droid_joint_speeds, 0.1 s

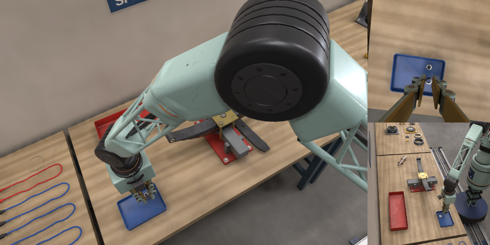R joints -42 47 94 -1 40 43, 645 553 71, -1 -2 -100, 0 -100 2, 18. Torso joints 158. Base. Camera 224 538 960, 57 -23 -79, -48 -87 -9

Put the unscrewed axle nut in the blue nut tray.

[0.00, 0.00, 0.04, 0.01, -0.08, 0.03, 1.00, 0.000, 0.000, 0.000, 0.00]
